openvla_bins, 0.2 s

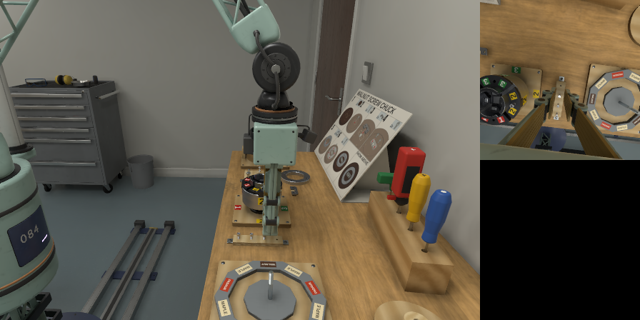R 69 141 678, 0 93 38, -5 38 -92, 23. Camera 432, 0 -93 -38

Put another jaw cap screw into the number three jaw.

128 130 129 128 128 128 26
